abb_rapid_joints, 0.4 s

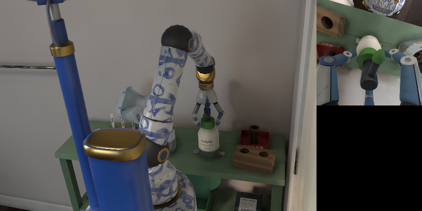R joints 28 23 19 107 -9 51 -77, 482 -97 165, 0 0 -100, 31 95 0, 73, tips 0 -45 147, 39 22 147, -38 22 147. Torso joints 536. Base. Camera -772 -336 900, 84 30 -45, 29 -95 -10
MoveAbsJ [28.3,23.1,18.8,107.4,-9.5,51.3,-77.1], vmax, fine, tool0;
g_MoveTo 72.8;
Set_thumb [0.0,-44.6,146.9];
Set_index [38.6,22.0,146.6];
Set_middle [-38.2,22.0,147.1];
Set_torso [535.7];
Set_base [0.0,0.0,0.0];

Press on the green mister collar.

MoveAbsJ [28.1,23.6,18.5,108.1,-9.8,49.8,-76.8], vmax, fine, tool0;
g_MoveTo 70.5;
Set_thumb [0.0,-41.7,146.9];
Set_index [36.3,20.5,146.7];
Set_middle [-35.9,20.5,147.1];
